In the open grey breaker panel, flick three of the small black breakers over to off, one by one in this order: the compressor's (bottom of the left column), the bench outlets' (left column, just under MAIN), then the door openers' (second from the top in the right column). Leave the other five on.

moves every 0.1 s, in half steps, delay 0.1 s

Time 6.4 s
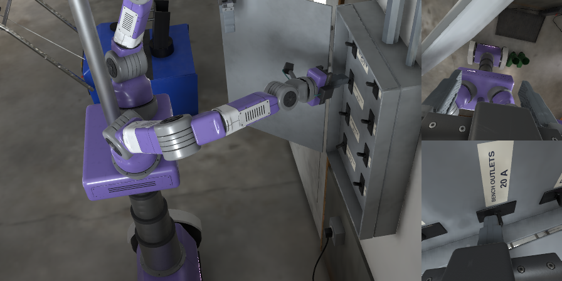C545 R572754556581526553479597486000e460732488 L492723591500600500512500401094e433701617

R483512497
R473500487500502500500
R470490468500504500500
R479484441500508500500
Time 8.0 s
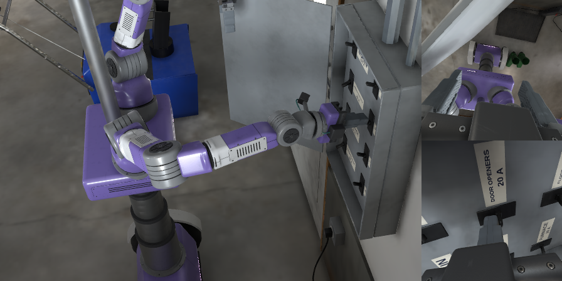C545 R578754514591526533476597491000e452742475 L492723591500600500512500401094e433701617

R483516497e480486496
R466502495e466476495
R447494493e448468495
R429486493500500500540e431464492
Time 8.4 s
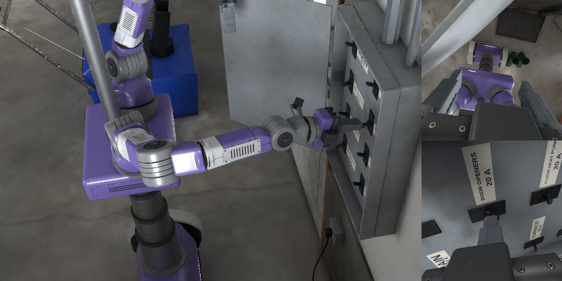C545 R572756513591526532475597491000e448740474 L493723591500600500512500401094e433701617

R415478491500500500540e416468488
R408474490500500500540e409476488
R408482490500500500540
R421490490500500500540
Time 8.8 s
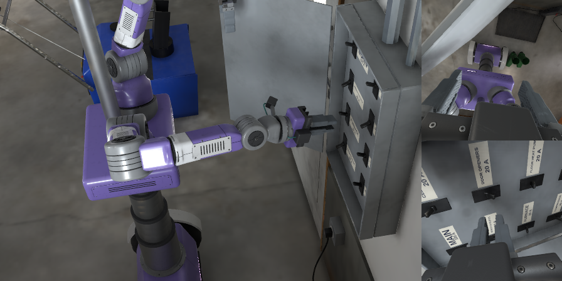C545 R554752511591526532475597491021e431732473 L492723591500600500512500401094e433701617

R443494493500500500540
R465496497500498500540
R486498498500498500536
hold
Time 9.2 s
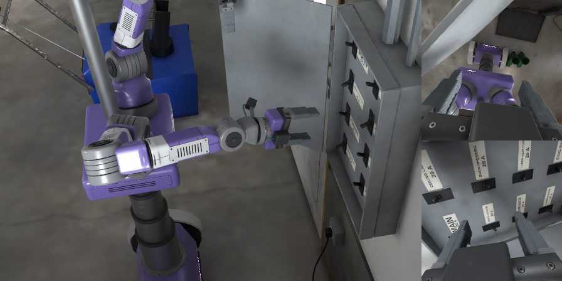C545 R543751510591526532475597491079e418732471 L492723591500600500512500401094e433701617

hold
hold
hold
hold
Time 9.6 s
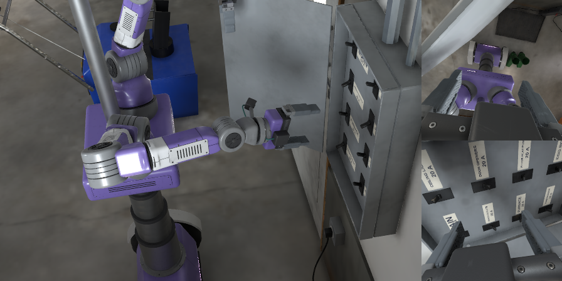C545 R543751509591526532475597491093e418734470 L492723591500600500512500401094e433701617

hold
hold
hold
hold
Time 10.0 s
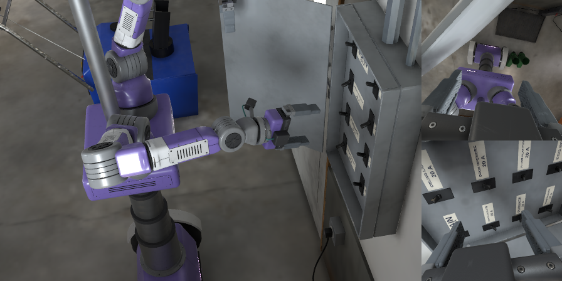C545 R543751509591526532475597491093e418734470 L492723591500600500512500401094e433701617

done
